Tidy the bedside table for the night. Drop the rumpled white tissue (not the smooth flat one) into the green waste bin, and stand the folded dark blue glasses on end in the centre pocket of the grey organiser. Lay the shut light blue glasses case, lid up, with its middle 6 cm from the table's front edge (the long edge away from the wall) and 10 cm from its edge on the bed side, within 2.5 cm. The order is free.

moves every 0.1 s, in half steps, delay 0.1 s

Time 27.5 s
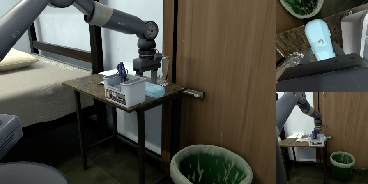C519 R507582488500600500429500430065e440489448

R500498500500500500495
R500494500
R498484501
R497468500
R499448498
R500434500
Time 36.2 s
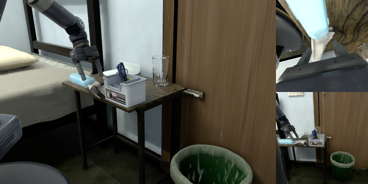C519 R450575502533588467571500570078e401470463

R502532496
R499522498
R500512500
R500502500
hold
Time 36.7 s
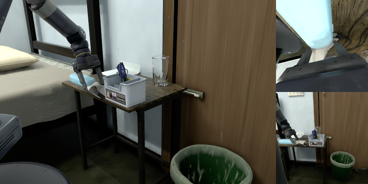C519 R451583502533588467571500570078e403474466

R500498500500500500494
hold
hold
R499498498500500500494
hold
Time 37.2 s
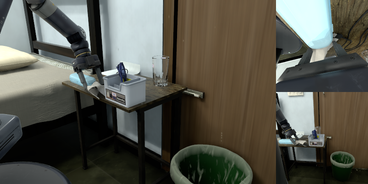C519 R451583502533588467571500570072e403474466

R500498500500500500494
hold
R500500500500500500494
hold
R499500498500500500494
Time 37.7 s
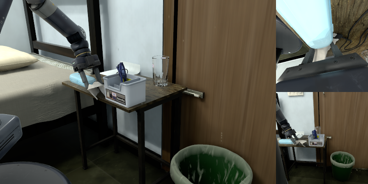C519 R451583502533588467571500570054e403474466

hold
R500498500500500500494
hold
R502498499500500500494
R500500497
